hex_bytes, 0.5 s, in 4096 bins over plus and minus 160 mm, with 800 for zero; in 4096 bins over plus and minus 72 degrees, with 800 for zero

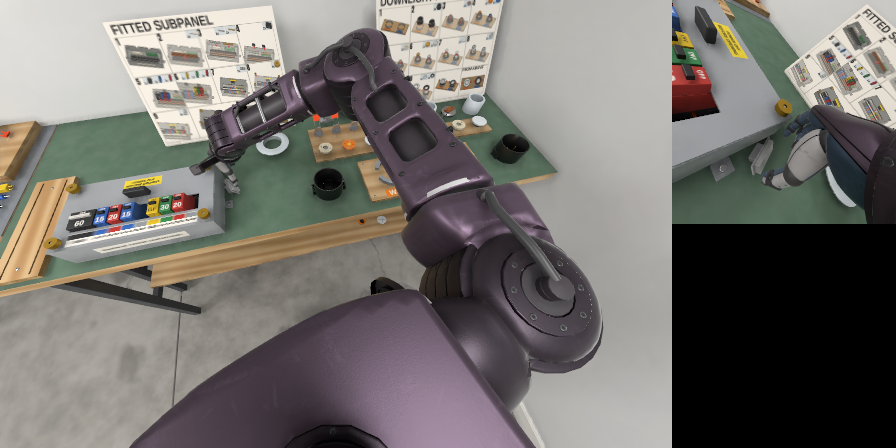R -288 466 395, -6 100 -6, -68 0 74, 37, tips 12 5 105, 13 73 106, 5 36 62, -8 34 55, -18 33 50. Base. Camera 1372, 0 88 47, 100 0 0

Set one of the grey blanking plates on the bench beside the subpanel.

7F680C8CA7ED8047FE8AC800800800800800800800800800800800800800800800800800800
